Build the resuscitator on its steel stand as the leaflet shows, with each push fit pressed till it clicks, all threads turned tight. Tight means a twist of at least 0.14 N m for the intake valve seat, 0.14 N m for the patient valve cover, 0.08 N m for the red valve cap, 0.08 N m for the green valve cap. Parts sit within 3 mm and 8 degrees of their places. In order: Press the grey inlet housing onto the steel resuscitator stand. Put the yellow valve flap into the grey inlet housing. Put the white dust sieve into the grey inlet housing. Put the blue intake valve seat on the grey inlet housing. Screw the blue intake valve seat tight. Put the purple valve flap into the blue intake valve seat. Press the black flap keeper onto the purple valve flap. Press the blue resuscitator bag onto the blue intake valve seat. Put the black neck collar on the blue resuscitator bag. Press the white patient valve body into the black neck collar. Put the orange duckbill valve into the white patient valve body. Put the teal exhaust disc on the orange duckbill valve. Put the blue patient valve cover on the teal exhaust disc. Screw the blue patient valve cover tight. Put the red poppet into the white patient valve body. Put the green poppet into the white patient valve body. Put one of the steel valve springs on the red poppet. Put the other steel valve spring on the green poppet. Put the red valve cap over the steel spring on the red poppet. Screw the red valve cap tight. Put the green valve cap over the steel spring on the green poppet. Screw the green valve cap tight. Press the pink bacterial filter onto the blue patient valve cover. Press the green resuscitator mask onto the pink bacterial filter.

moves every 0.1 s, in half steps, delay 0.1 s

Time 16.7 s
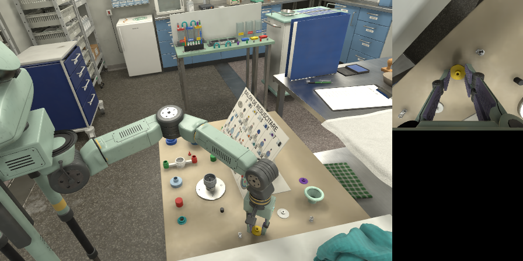C534 R535685369500600500414500552028e468612429

hold
hold
R500500500501500498496
hold
R500500500500500500500
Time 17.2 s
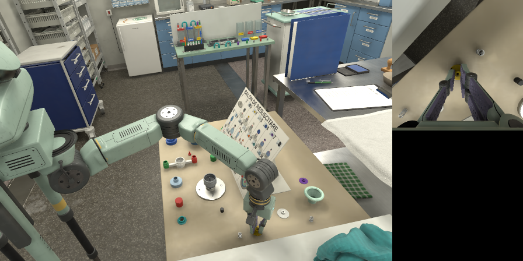C534 R535685369501600500414500552012e468612429

hold
R500500500
hold
hold
hold
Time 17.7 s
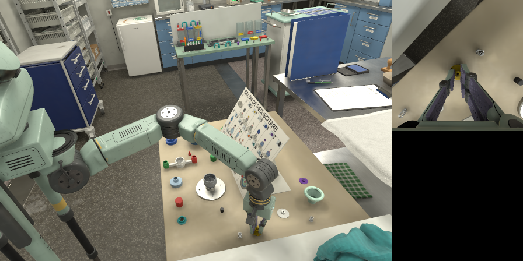C534 R535685369500600500414500552011e468612429

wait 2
R495480506500494500500
R487458518500486500500
R470450541500482500500
R453452564499478502500
R441454581499478502500
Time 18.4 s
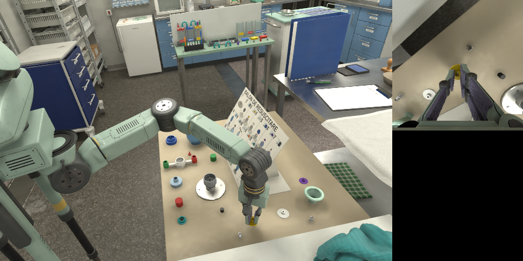C534 R530676375501600500409501542011e465608434

R435458589501478503500
R431462594501478503500
R432466596499478502500
R432468596499478502500
R432472594501478503500
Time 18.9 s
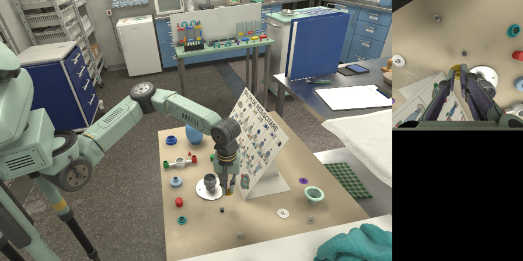C534 R512666400501600500403501522011e444599455

R436484587501478503500
R446496574500480500500
R465514548500482500500
R483528523501486503500
R495522506501492503500
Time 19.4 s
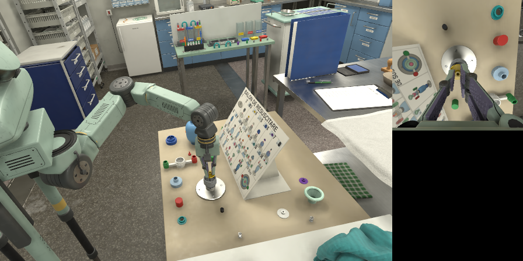C534 R498665419500600500400500503011e422597467

R499508502
hold
hold
R502504501
R502506501
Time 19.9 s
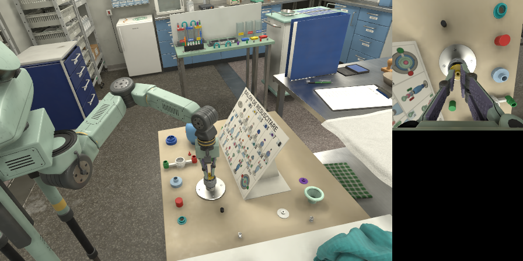C534 R498666419500600500400500502011e422597467

R502508501
R500510500
R500510500
R500508500
R500508500
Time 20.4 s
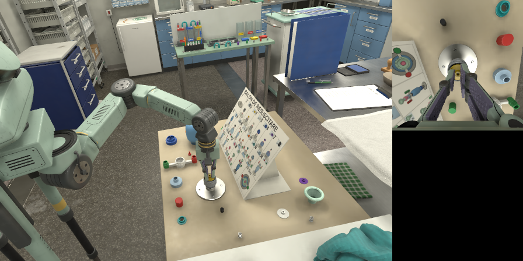C534 R498669419500600500400500502011e423599467

R500508500
hold
hold
R500504500500500500516
hold
hold
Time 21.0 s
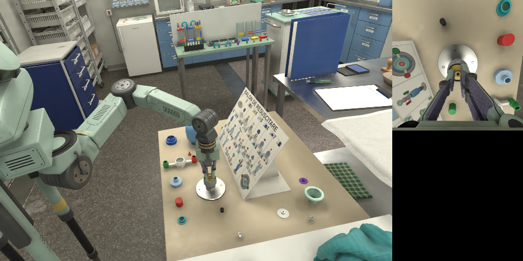C534 R498670419500600500400500502012e423599467

hold
hold
hold
hold
hold
R503486493500498500509
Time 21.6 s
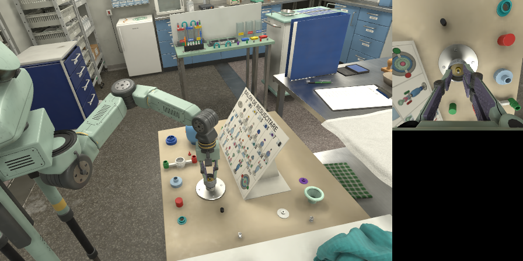C534 R499670419500600500400500502026e423599467

R513470482500496500500
R532470455500492500500
R548482430500492500500
R563496417500492500500
R569506413500490500500
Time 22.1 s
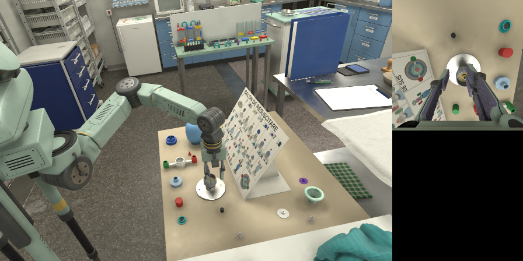C534 R505664409500600500400500497036e432596462

R580512418500490500500
R587518430501492498500
R596522445501492498500
R602524459499492497500
R610526471499492497500
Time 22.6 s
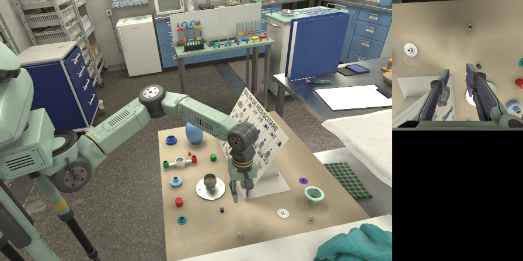C534 R527668389499600501401499488036e456600443

R612528481499490497500
R602526490501490498500
R588524496501492498500
R569518499502492496500
R546512501502492496500
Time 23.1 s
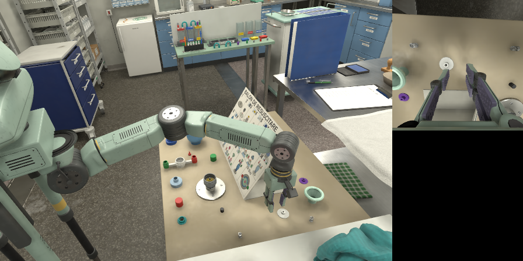C534 R557675383498600500402498479036e475611415

R525506503
R509504504499498497500
hold
hold
R498510499
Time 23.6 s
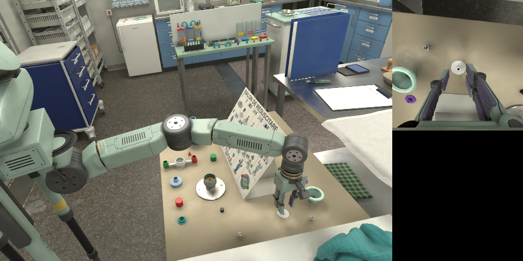C534 R561676384500600500403500476036e476612412

R498520499
R497528501
R497530503
R499526502
R500516500
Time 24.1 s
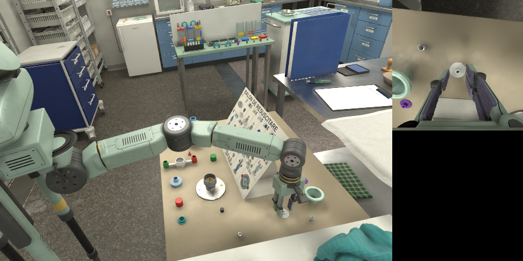C534 R561682384500600500403500476036e476615413

R500508500
hold
hold
hold
R500500500500500500473
hold
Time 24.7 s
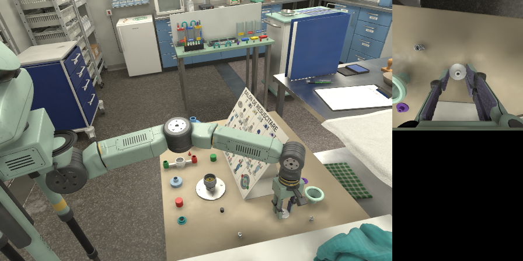C534 R561684384500600500403500476036e476616413

hold
hold
hold
hold
R500500500500500500496
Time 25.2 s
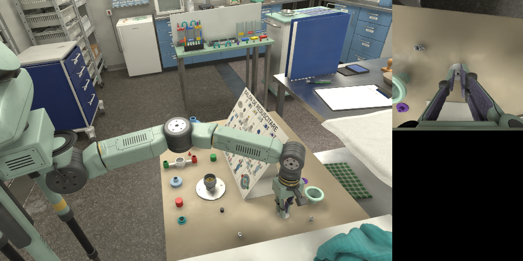C534 R561684384500600500403500476012e476616413

hold
hold
hold
hold
hold
R491478500500502500500
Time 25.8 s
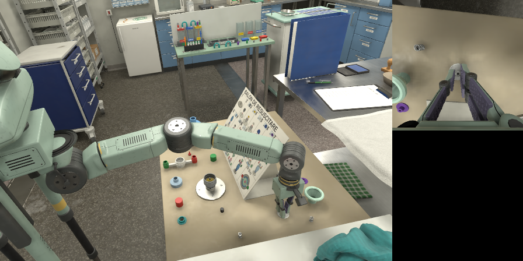C534 R561684384500600500403500476011e476616413

R478456501500506500500
R450446503500508500500
R419452504499508502500
R397458508499510502500
R385462511499510502500
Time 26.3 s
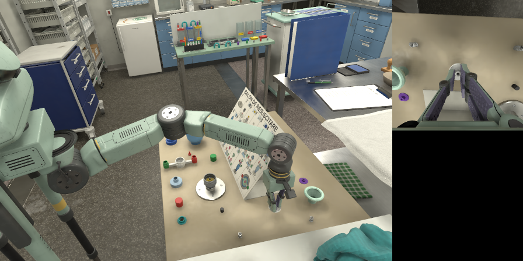C534 R550674384501600500402501481011e470608426

R382466523499510502500
R388468537500508504500
R395470555500508504500
R403472572498510504500
R414476586498510504500
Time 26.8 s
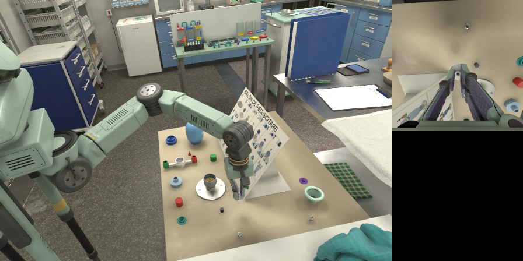C534 R520665393501600501401501490011e449597450

R425480596499510502500
R437492590499510502500
R446506579501508503500
R467524549501506503500
R486534522499506502500
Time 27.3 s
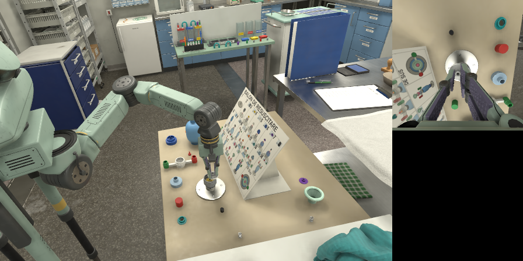C534 R500661416501600500400501499011e424595465

R497524505500504500500
R499508502
hold
hold
R502502501
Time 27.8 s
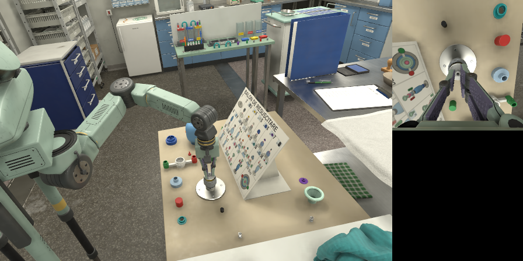C534 R498666419500600500400500502011e422598467

R501506503
R499510502
R500512500
R500512500
R500512500
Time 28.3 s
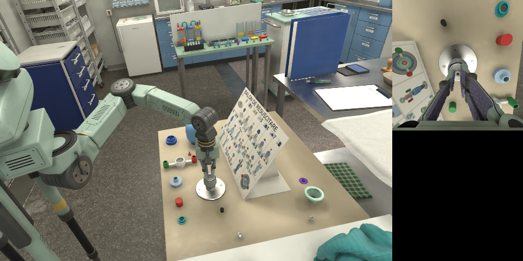C534 R498668419500600500400500502011e422599467

R500508500
hold
hold
R500500500500500500515
hold
hold
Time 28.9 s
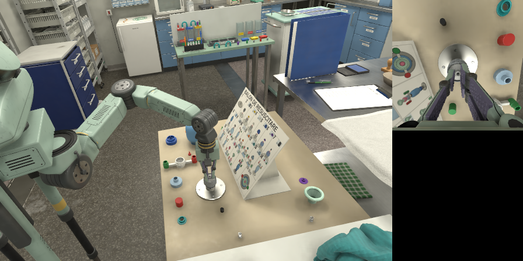C534 R498670419500600500400500502012e422600468

hold
hold
R500502500
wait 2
R494482508500478500540
R488466521500454500500
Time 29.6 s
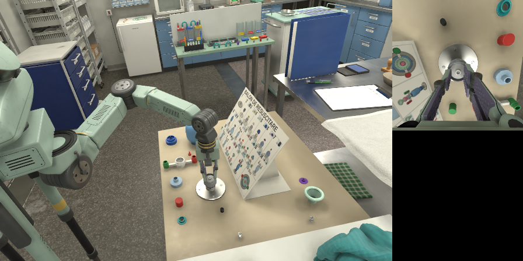C534 R498669419500600500400500502026e422599467

R472468551500438500500
R455482578500426500500
R447496597500422500500
R442504603500422500500
R441508605499422502500
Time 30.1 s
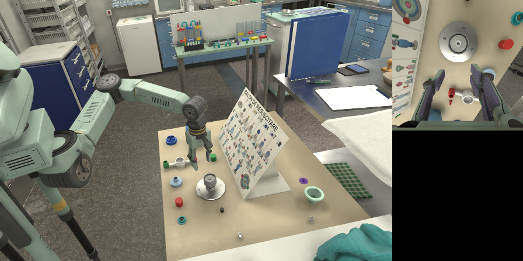C534 R489664435500600500417500445061e406593471

R440510607499422502500
R441510605502422501500
R441510605502422501500
R440510607502422501500
R442510603500424500500
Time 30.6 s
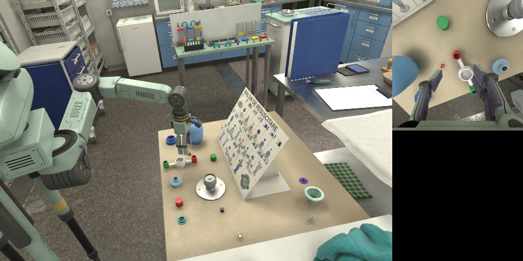C534 R473666465500600500478500402066e384591471

R440512607500422500500
R441510605502420501500
R447510592502422501500
R453508584502422501500
R466506564502424501500
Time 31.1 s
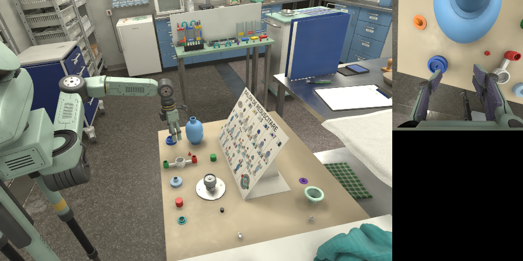C534 R457669493500600500551500414066e371591469

R475504544502426501500e488516503
R489502519500456500500e489524506
R497502505500484500500e497512503
R500500500
hold
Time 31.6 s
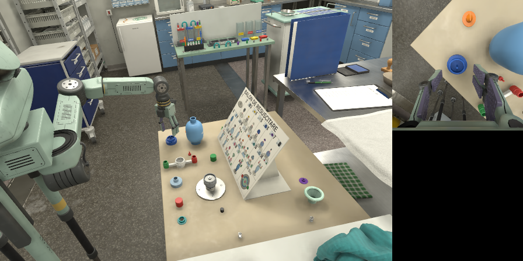C534 R451670503500600499586500449066e369594470

R500502500
R500516500
R501530503
R501538503
R501538503
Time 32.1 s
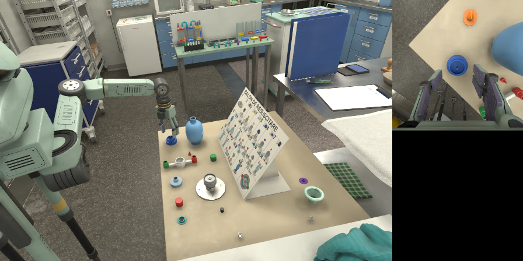C534 R451673504500600500586500449066e369595470

R499532502
R500522500
R500512500
hold
hold
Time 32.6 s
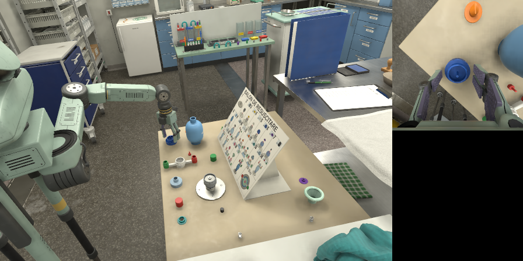C534 R451681504500600500586500448067e370599471

hold
R500500500500500500470
hold
hold
hold
hold
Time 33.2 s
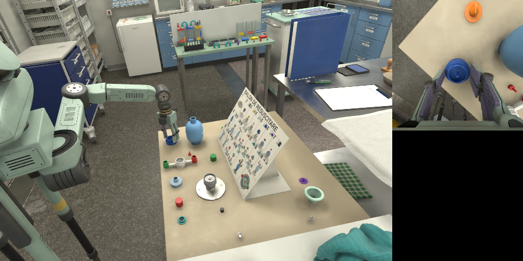C534 R451681504500600500586500448051e370599471

hold
hold
hold
R500500500500500500492
hold
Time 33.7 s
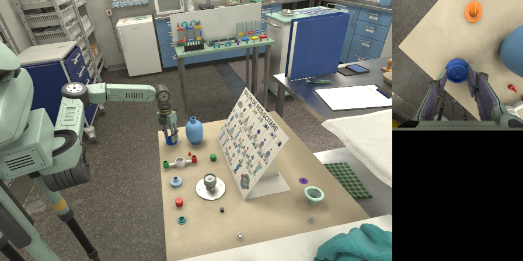C534 R451681504500600500586500448042e370599471

hold
hold
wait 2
R503480493500494500500
R510460483500486500500
R525454456500482500500
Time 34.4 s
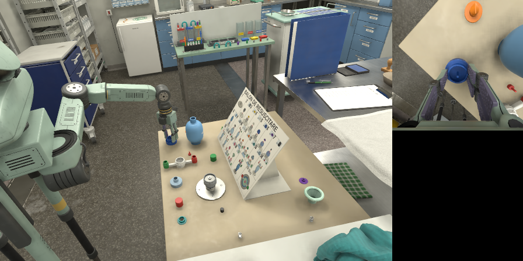C534 R452679503500600500587500450042e369598471

R539460430500478500500
R548466414500478500500e523478497
R552470407500478500500e526502505
R555476400498476499500e537498506
R556478402498476499500e542502508
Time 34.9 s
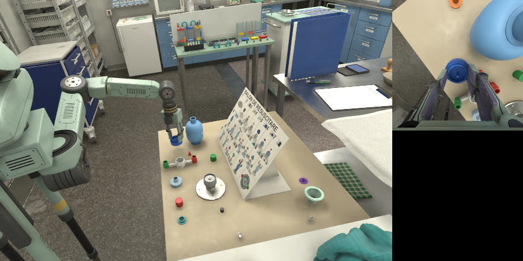C534 R462669484500600501595500468042e374592470

R554478402500478500500e549508509
R553480403500478500500e556496504
R553478403498478499500e564494501
R557478401498478499500e569508503
R556480402498476499500e573504498
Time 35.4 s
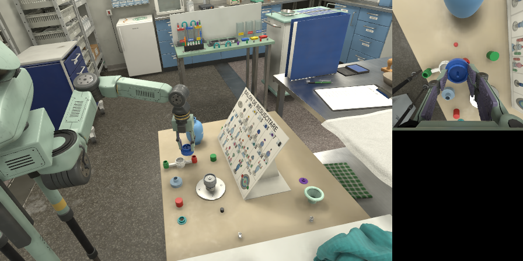C534 R477663457500600501599500489042e388591471

R555480400498476499500e580488488
R554480402500478500500e584504490
R553484403500478500500e587514487
R550496411498476499500e584508481
R542508423498478499500e569498479
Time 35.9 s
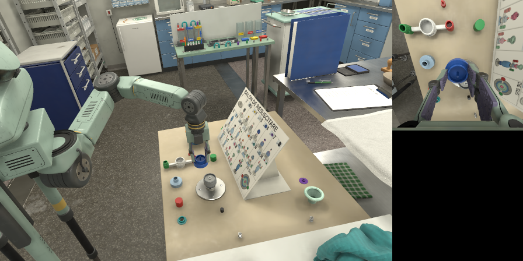C534 R492657430500600501599500511042e411592469

R526522453498482499500
R512530479500486500500
R504520495
R500506500
hold
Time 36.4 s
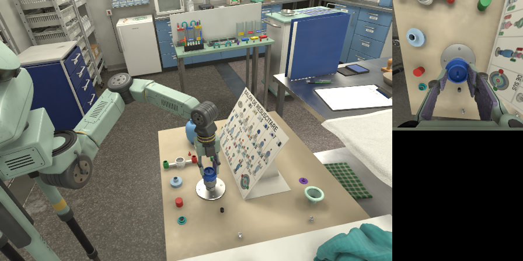C534 R498662418499600500597501525042e422593466

hold
R502502501
R503506499
R500510500
R500510500
